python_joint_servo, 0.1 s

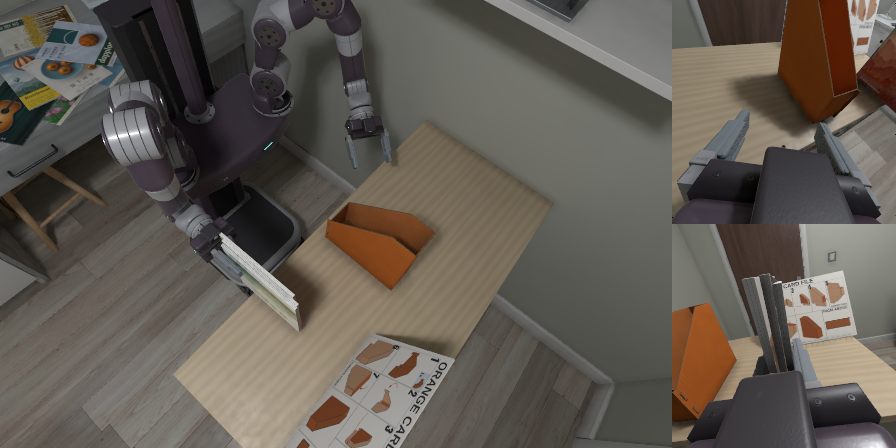R joints 29 5 46 138 -30 -98 -4, 414 -261 196, 100 0 0, 0 -100 -1, 26. L joints 34 6 34 125 -75 -57 17, 431 219 139, 74 -49 -46, -55 -84 1, 94. Torso joints 616. Base. Camera 718 -399 1013, -23 40 -89, 76 64 9
right.servo_j([0.510, 0.095, 0.804, 2.409, -0.518, -1.715, -0.069])
right.gripper.move(0.026)
left.servo_j([0.590, 0.101, 0.599, 2.180, -1.316, -1.002, 0.292])
left.gripper.move(0.094)
torso.move(0.616)
base.move(0.000, 0.000, 0.000)

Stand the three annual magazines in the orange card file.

right.servo_j([0.504, 0.100, 0.801, 2.400, -0.510, -1.702, -0.075])
right.gripper.move(0.041)
left.servo_j([0.590, 0.104, 0.602, 2.178, -1.315, -1.004, 0.288])
torso.move(0.617)
